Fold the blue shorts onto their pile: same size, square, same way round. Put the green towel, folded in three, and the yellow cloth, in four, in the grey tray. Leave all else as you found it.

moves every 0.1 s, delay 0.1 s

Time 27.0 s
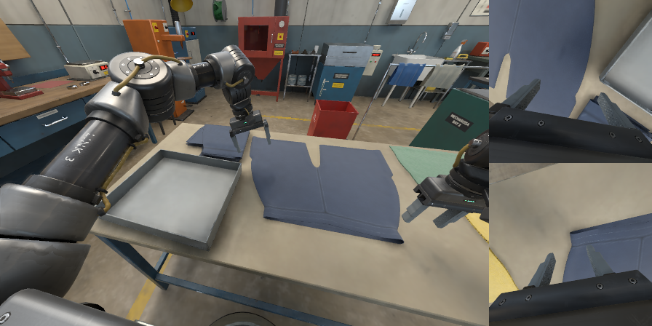C540 R614596303500600500402500520060e646514252 L512591380524597500403524500110e457523330 E512540

L504488518518510513500
L503487516515508511500
L502488514512507509500
L501490511510506507500
L501493507507504505500
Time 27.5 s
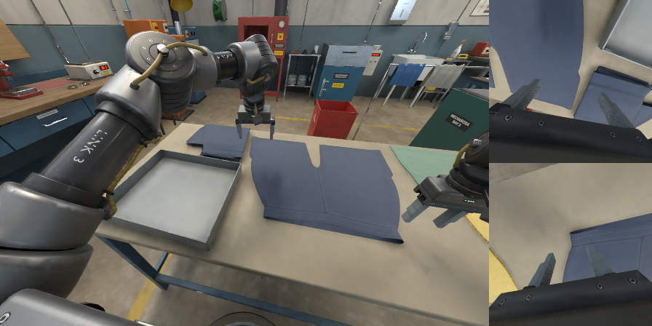C540 R614596303500600500402500520060e646514252 L513585388508597522402504518110e467517325 E512540

L501495504504502503500
L500497502
hold
hold
R490500502500500500492 L500502500500500500460
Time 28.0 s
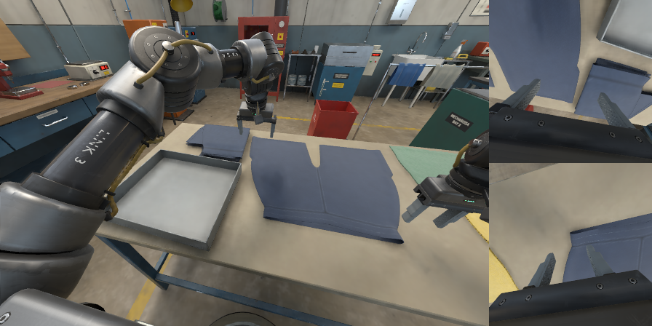C540 R614596303500600500402500520060e646514252 L513584389505597525402500520110e469517324 E512540

R480501505501500500500 L500504500500500500460
R467502508502500500500 L500507500501500500460
R458503510502500500500e481490525 L499509501501500500460
R452503511502500500500 L499509501500500500466
R451503511503500499500 L499509501500500500500
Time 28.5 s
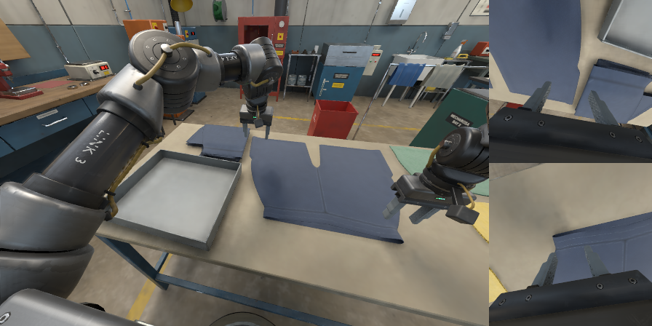C540 R598597307501600502402500520052e638511262 L513587389505596526402500520058e468518325 E512540

R452503511503500500500 L499509500
R453503511503500500500 L500509500501500500500
R452502512 L500509501
R452502512502500500500e464492530 L500509501
R452503512503500500500e461492529 L499509500501500499500
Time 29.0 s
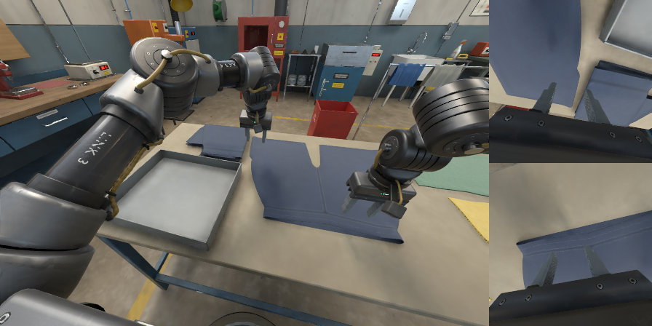C540 R577599312502600506402500520052e626509275 L513591390505596527402500520052e467520327 E512540

R453503511503500500500 L499509500
R452503511503500500500 L499510500
R452502511503500500500 L500510501
R452503511 L501510501501500500500
R453504511503500500500e455499519 L500510500
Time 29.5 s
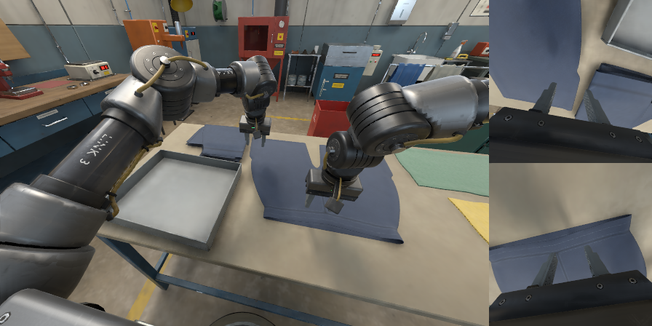C540 R550601317502599511402500520052e602507291 L513597390506596528402500520052e465523328 E512540

R454508511 L499514500
R456513510503499499500 L499520500501500500500
R458520510 L500526500
R461524509503500500500 L501529500501500500500
R468521508 L500526501
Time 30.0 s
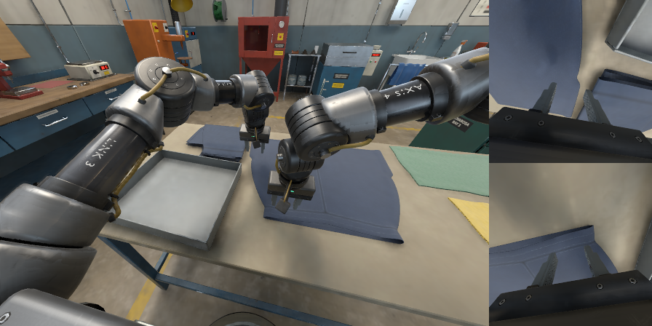C540 R528608322503599515402500520052e579511300 L513607390506595529402500520052e463529331 E512540

R476516505502500500500 L500519500
R487508502 L500510500
hold
R501500500
R501500500
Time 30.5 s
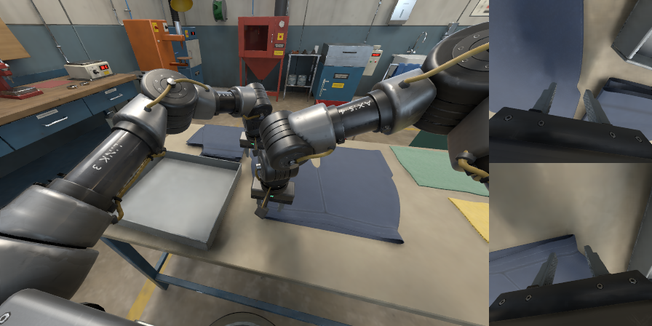C540 R522612324504599517402500520052e573515303 L513612390506595530402500520052e463532332 E512540

hold
R500501500 L500501499
R500503500 L500503499
R500506500 L500506498
R500508500 L500509497
R500510500 L500510497
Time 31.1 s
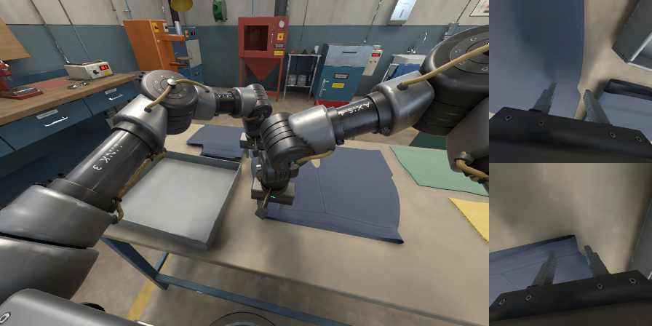C540 R522614324503599517402500520052e572516303 L513614390506595530402500520052e462533332 E512540

R500511500 L500510497
R500510500 L501509497
R500507499 L501508497
R500504500 L500505498
R500504500 L500505499500500500500
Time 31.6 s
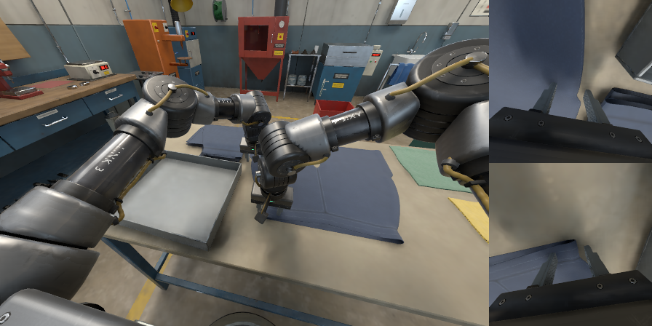C540 R522618324504599517402500520052e572519305 L513618389506595530402500520052e462535333 E512540

hold
hold
R502503500500500501486e501499499 L501504500500501501486
R503503500 L502504499
R504503499 L503503499
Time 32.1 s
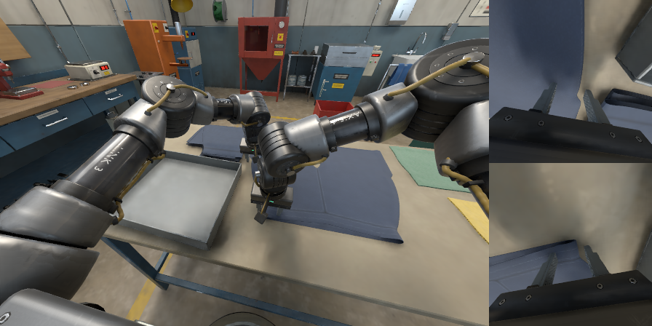C540 R522618324504598517402501520051e572518304 L514618389507595531402500520040e461535333 E512540

R503502499 L502503500
L502503500
hold
hold
hold
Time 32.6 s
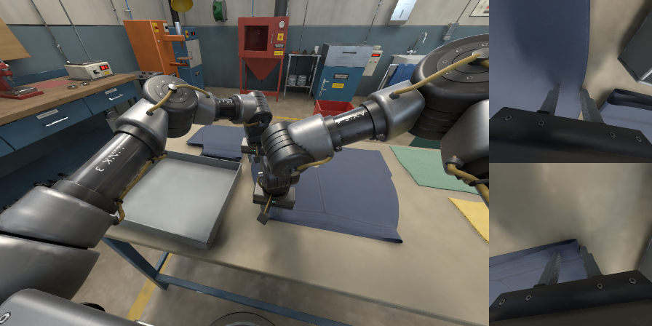C540 R523618324504598517402500520038e573518304 L515618389506595531402500520038e462535333 E512540

hold
R501502500500500500490 L502503500499500500490
R503502500500500500490 L503503499499500500490
R504502500500500500490 L504503499500500500490
R503502500500500501495 L503503500500500500496
L503503500500500500500
hold
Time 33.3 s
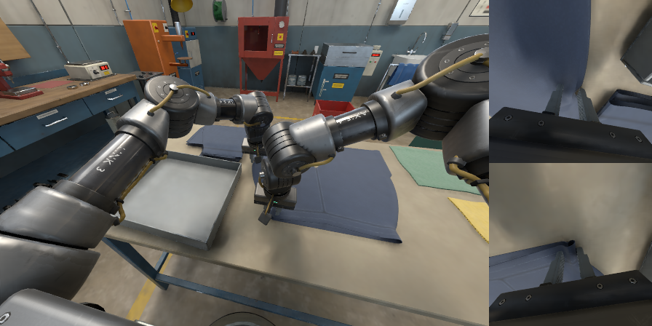C540 R525618324504598517402500520024e574518304 L516618388507595530402501520025e463535333 E512540

hold
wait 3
R502503500500500500490 L501503500500500501490
R503503499 L503503500
R504502499 L504503500
R504502499 L503503500499500500492
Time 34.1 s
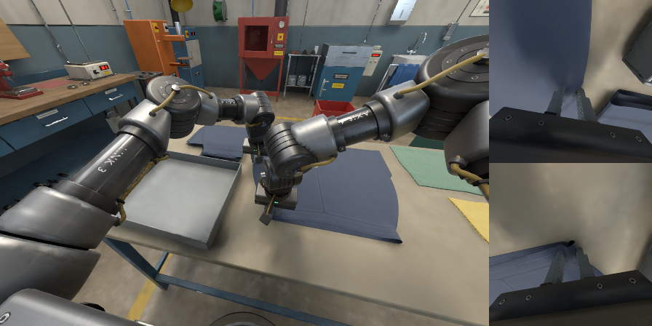C540 R525618323504598518402500520016e575518304 L517618388506595531402500520016e465535333 E512540

R502503500499500501497 L502503500
hold
hold
R500503500500500500500
hold
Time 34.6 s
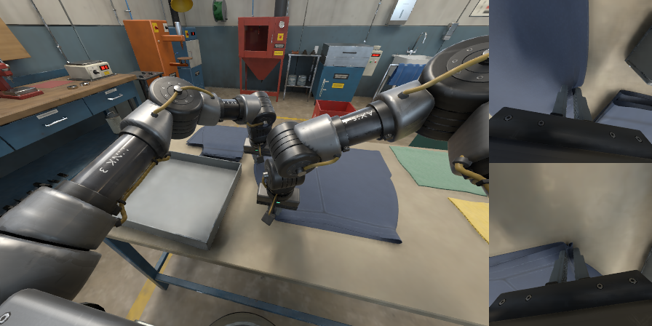C540 R526618323503598517402500520013e576518304 L517618388506595530402500520013e465535333 E512540

hold
R501503500500500500494 L502503500500500500494
R503503500500500500494 L503503500500500500494
R503503500499500500494 L503503500500500500494
L502503500500500500495
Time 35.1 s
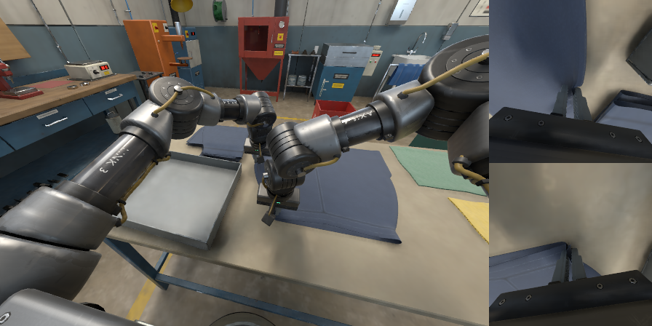C540 R526618323504598518402500520006e576518304 L518618388506595530402500520011e465535333 E512540

hold
hold
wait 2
R501499499500500501500 L502499500
R503496499501500502500 L504493500
R504491499502500502500 L508485500
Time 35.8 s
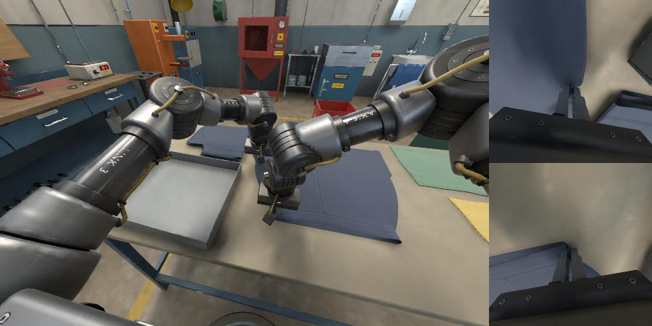C540 R527617323503598517402500520006e578517303 L518617388507595530402500520008e466535332 E512540

R505486499503500502500 L510479499501500500500
R506483499503500503500 L511476498502500500500
R507484499503500503500 L511476498
R509485499503500503500 L514479498502500500500
R511486498503500503500 L516480498
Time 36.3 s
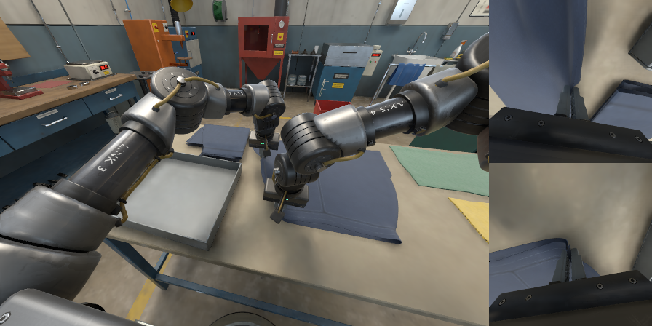C540 R529611323499598521402495520006e583514301 L523608387507595532402500520005e470530330 E512540

R512486498503501503500 L518481497502500499500
R512486497503501502500 L517481497
R512486498504501502500 L517482496502500500500
R512486498504500503500 L517481497502500500500
R513487498504500503500 L518481497502500500500
